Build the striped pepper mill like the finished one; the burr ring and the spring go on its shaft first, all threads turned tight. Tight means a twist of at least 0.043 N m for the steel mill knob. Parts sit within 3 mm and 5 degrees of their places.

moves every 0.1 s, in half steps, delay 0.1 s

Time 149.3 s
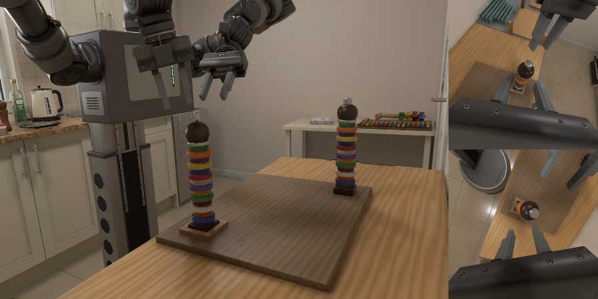C512 R477512425514598510597484520035e408437402 L493510446472569434408500539044e547443542

R532512532486460516500 L518476541500478500500
R516514514494482506500 L510484524502488499500
R504508502 L501496506502496499500
L498500497
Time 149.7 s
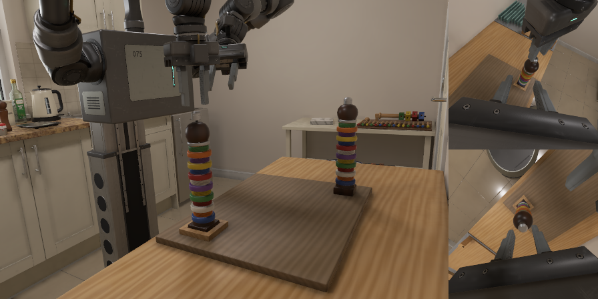C512 R484513432500600500585500552035e426428414 L498505455483569430403500523044e547437548

hold
hold
hold
hold
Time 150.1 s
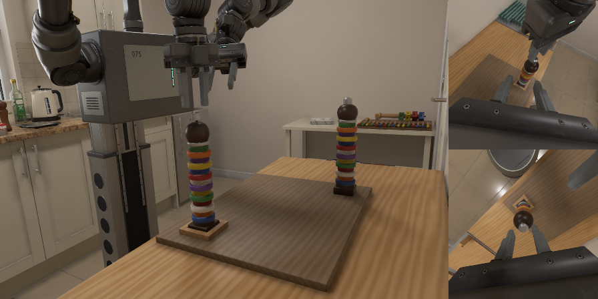C512 R484514432500600500585500552035e426428414 L497505454484570430403500523044e546436548

R500498500 L501500502
hold
hold
hold
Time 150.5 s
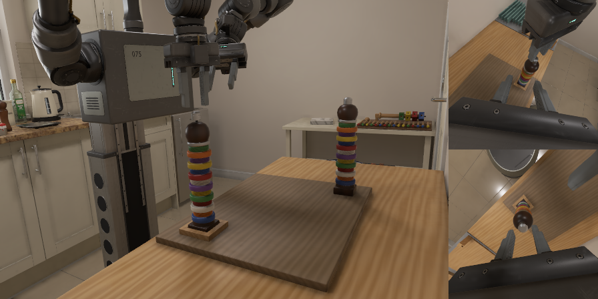C512 R484514432500600500585500552035e426428414 L498505454484570430403500523044e547436549

L500500500
hold
R500508500500500500495
R500524500
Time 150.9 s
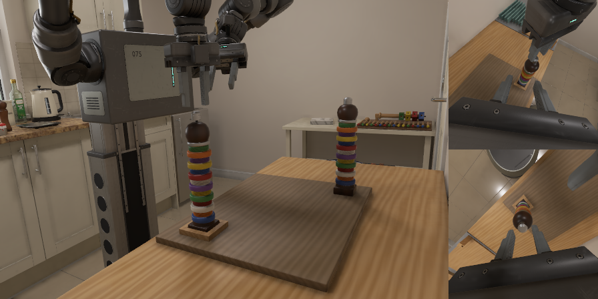C512 R484513432500600500585500552035e426428414 L498505454484570430403500523044e547436549

R500532500500502500500
R500532500
R500522500500502500469
hold
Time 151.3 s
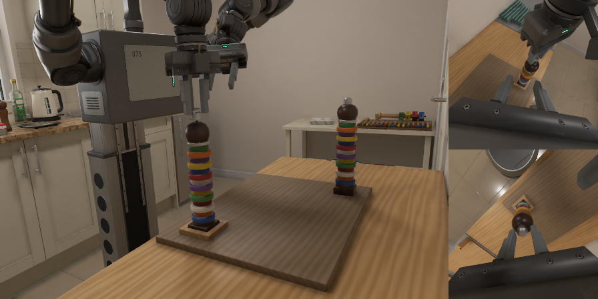C512 R484519432500600500586500551030e428431413 L498505454483570430403500523044e547436549

hold
hold
R500504500501526502500
R500504500501574502500
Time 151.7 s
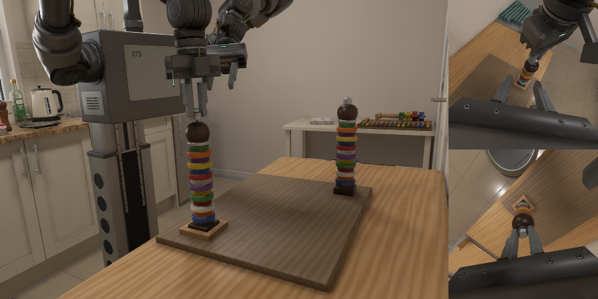C512 R484520432500600500586500551020e428431412 L498505455484570430403500523044e547436549

R500504500500614500500
R499504498500630500500e502512492
R499504498500632500500
R500504500500632500500e500500500
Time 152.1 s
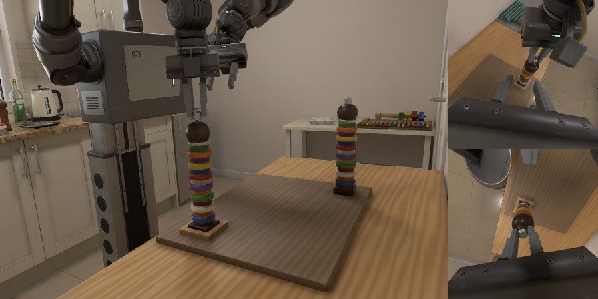C512 R484520432500600500600500490020e428433411 L498505454484570430403500523044e547436549

R501504502500634500500e502496503
R501504502500632500500
R500504500500634500500
R500504500500634500500e499498503
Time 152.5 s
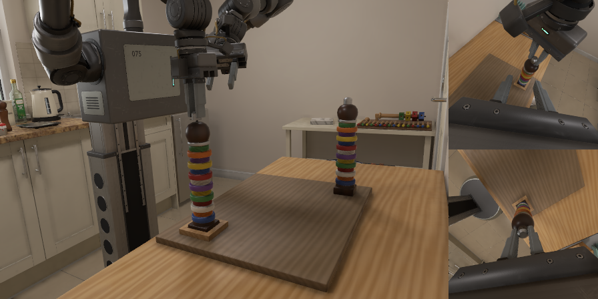C512 R484520432500600499556499417020e428433411 L497505455484569430403500523044e547436549

R500504500502634499500
R500504500500634500500e500500500
R500504500500632500500
R501504502500632500500e502494503
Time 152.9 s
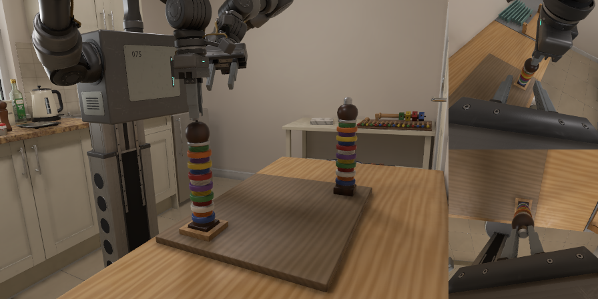C512 R484520432500600499470500405020e428434411 L497505455483570430403500523044e547436549

R501504502502632499500e500494504
R501504502502634499500
R500504500500634500500
R502504499500634500500e501500502
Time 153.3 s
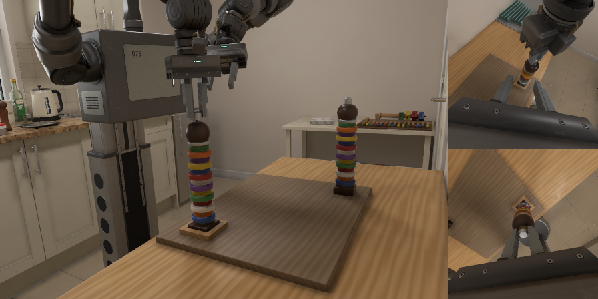C512 R484520432500600500407500463020e428433411 L497505455484569430403500523044e547436549

R500504500500634500500e500494504
R500504500500634500500
R500504500500632500500e501508494
R500504500502632499500e499496503
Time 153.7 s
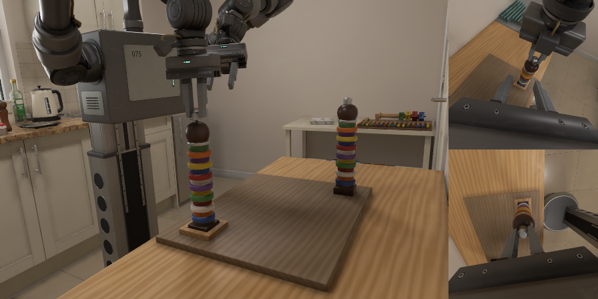C512 R484520432500600499413500550020e429434411 L497505455484569430403500523044e547436549

R500504500502632499500
R501504502500632500500e501504497
R501504502500634500500
R501504502500632500500
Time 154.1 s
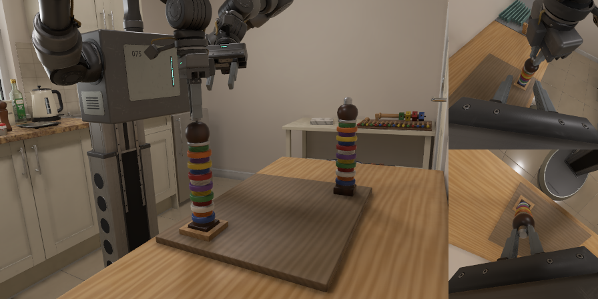C512 R484520432500600500484500599020e428434411 L497505455484570430403500523044e547436549

R500504500500608500510e502514492
R500504500502558499500
R500504500502520499500
hold
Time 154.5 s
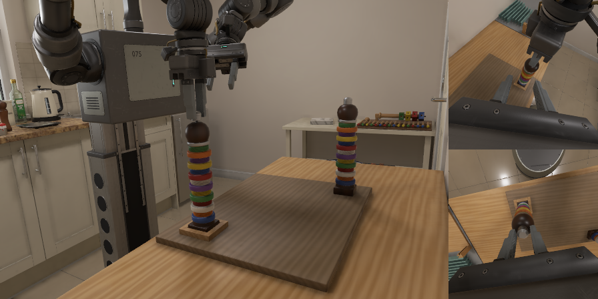C512 R484520432500600500551500586030e429436410 L498505454483570430403500523044e547436549

hold
hold
R500498500500450500500
R499498498500402500500e498486508
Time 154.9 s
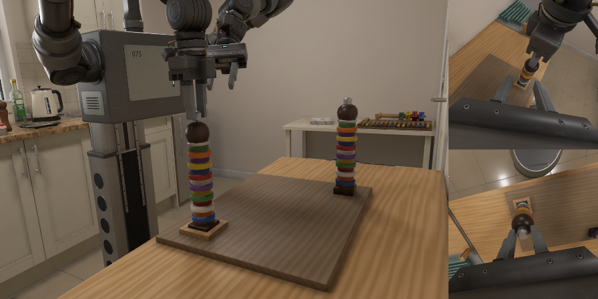C512 R484520432500600500551500586030e429436409 L498505454484570430403500523044e547436549

R499500498500370500500
R500500500500368500500
R501500502500368500500e500484512
R501498502500368500500
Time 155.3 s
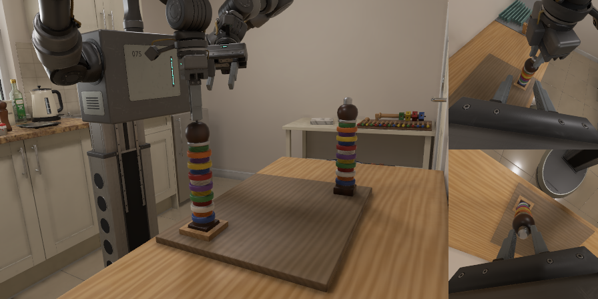C512 R484520432500600500469500595030e428434410 L498505454484570430403500523044e547436549

R500500500498368501500
R498500501500368500500
R498500501500368500500e497484511
R500500500500368500500
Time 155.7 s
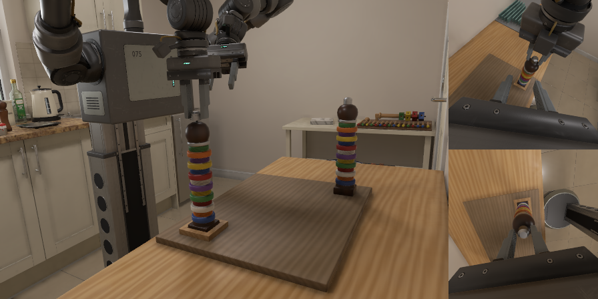C512 R484520432499600500407499536030e428431413 L498505455483570430403500523044e547436549

R500498500499368498500
R500500500500368500500e497484511
R500500500500368500500
R500500500500368500500
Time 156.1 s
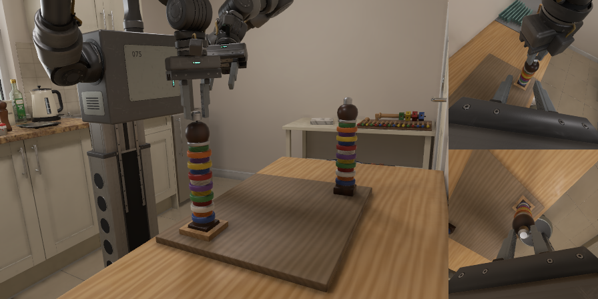C512 R484520432500600500414500449030e428428415 L498505454483570430403500523044e547436549

R500498500500370500500e498484513
R500500500500368500500e499496503
R500500500500370500500
R500500500500370500500
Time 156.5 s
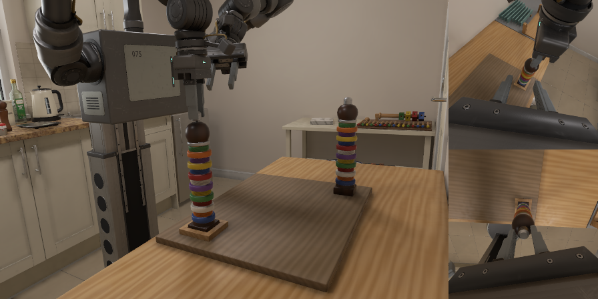C512 R484520432500600500485500401030e428426417 L498505455484569430403500523044e547436549

R500500500500368500500e499500498
R498500501500366500500
R498500501500368500500
R500498500500368500500e499496503
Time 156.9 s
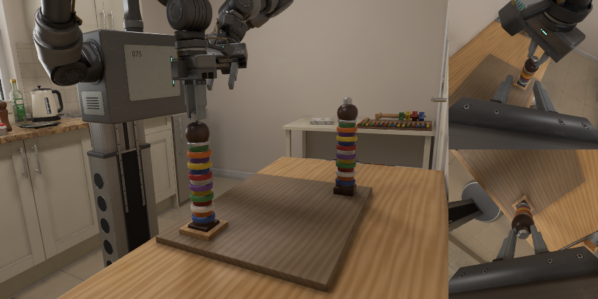C512 R484520432500600500567500426030e428426416 L498505454484570430403500523044e547436549

R500498500500368500500e501506494
R500500500500368500500
R500502500500368500500
R500500500500384500469
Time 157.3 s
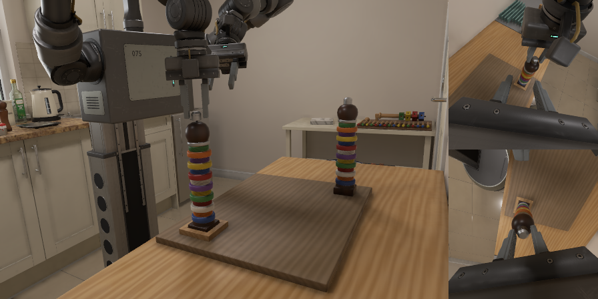C512 R484520432500600500600500506030e428426416 L498505454484570430403500523044e547436549

R500498500500468500500
R501498502500560500500
R500500500500618500500e502512492
R500502500500632500500
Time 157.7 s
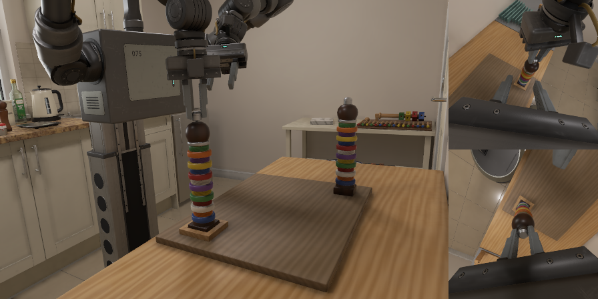C512 R484520432500600500599500513021e428426416 L498505455483570430403500523044e547436549

R500502500500632500500
R500502500500632500500e503516489
R500502500500630500500
R500502500500632500500
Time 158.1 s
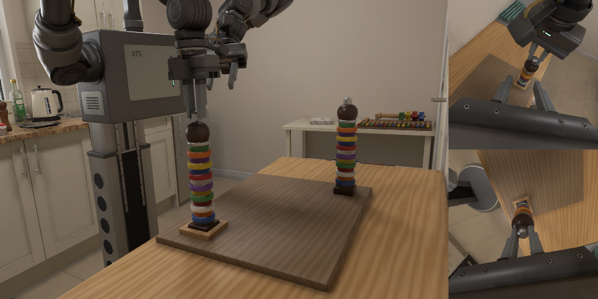C512 R484520432500600500572500431020e428429414 L498505454484570430403500523044e547436549

R500502500500632500500e501514490
R500502500500630500500
R500502500500632500500
R500502500500632500500
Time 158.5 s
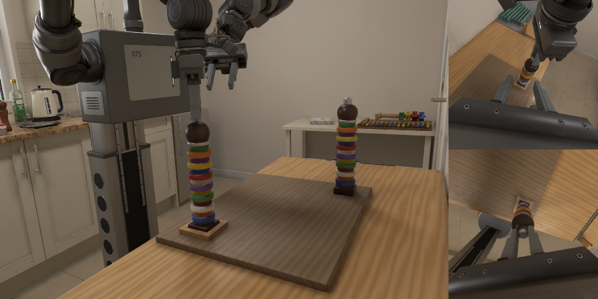C512 R484520432500600500491500400020e428431413 L498505454484570430403500523044e547436549

R500502500500632500500e501514490
R500502500500632500500
R501502502500630500500e499496503
R500502500500632500500e499492506
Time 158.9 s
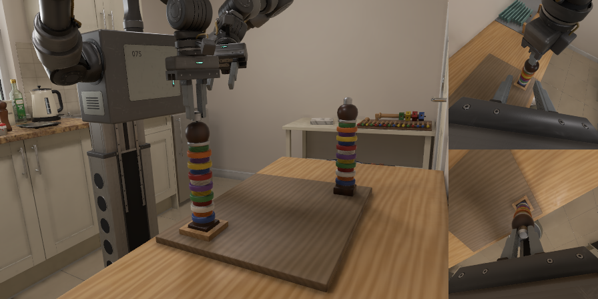C512 R484520432499600500417500444020e429434410 L498505454484569430403500523044e547436549

R500502500499632498500
R502502499499632498500
R502502499500632500500e500500500
R500502500500632500500e500492504
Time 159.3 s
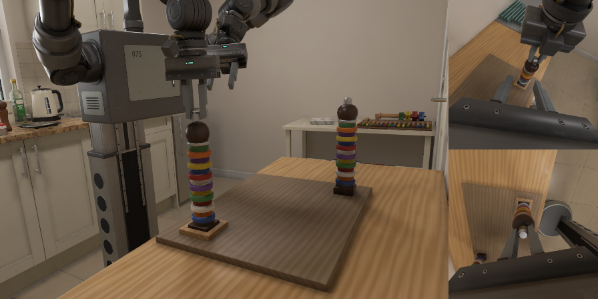C512 R484520432500600500404500529020e428434410 L498505455484570430403500523044e547436549

R500502500500632500500
R500502500500632500500e501510494
R502502499500630500500e499496503
R500502500500630500500e499492506
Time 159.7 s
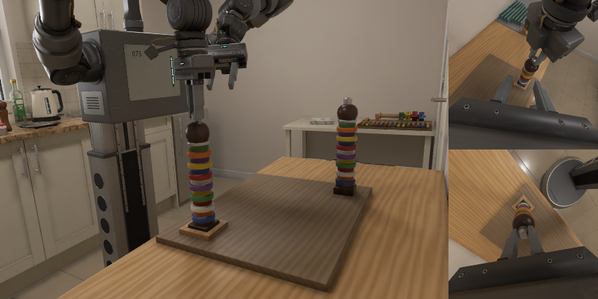C512 R484520432500600500463500593020e429434410 L498505455483570430403500523044e547436549

R500502500500632500500
R500502500500624500510
R500502500500582500500
R500502500500536500500
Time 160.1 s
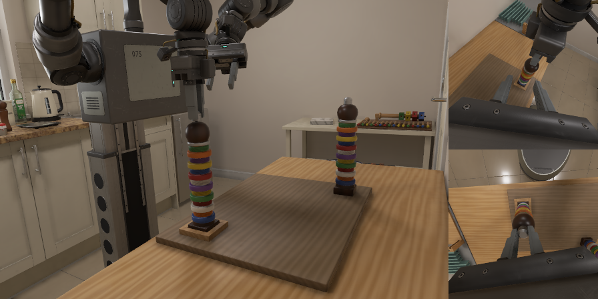C512 R484520432500600500545500589027e429435410 L498505455483570430403500523044e547436549

hold
hold
hold
R500498500500500500500
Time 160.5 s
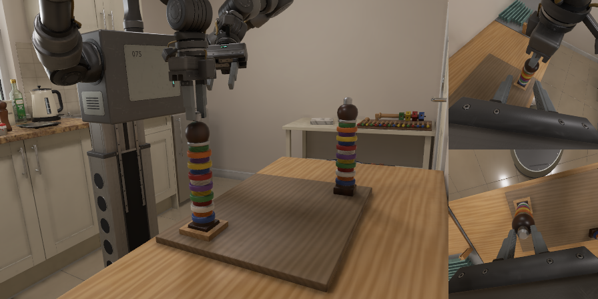C512 R484521432500600500552500586030e429436410 L498505455484569430403500523044e547436549

hold
R500500500
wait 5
R497500499500450500500e496488505
R497500499500402500500
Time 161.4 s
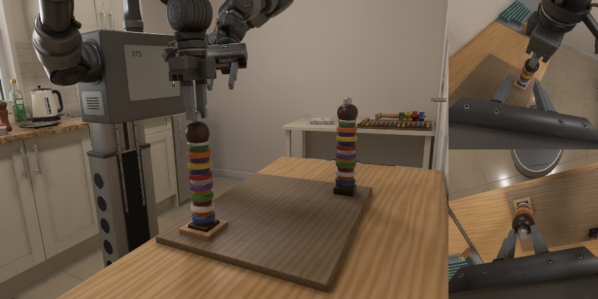C512 R484521432500600500551500586030e429436410 L498505454483570430403500523044e547436549

R500498500500372500500
R501500502500368500500e499486510
R500500500500366500500
R500500500500370500500e497482511
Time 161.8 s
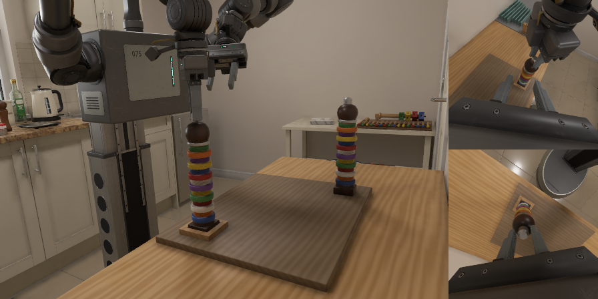C512 R484521432500600500469500595030e428433411 L498505454483570430403500523044e547436549

R500498500500368500500
R500500500500368500500
R498500501500370500500e497484511
R500500500500368500500
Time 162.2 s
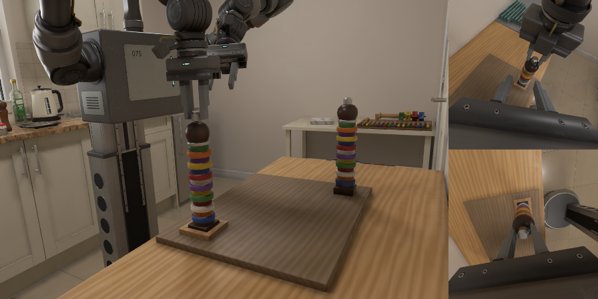C512 R484521432500600500406500535030e428430413 L498505454484570430403500523044e547436549

R500498500500368500500
R500500500500368500500e498484513
R500500500500370500500
R500500500500370500500e499494506
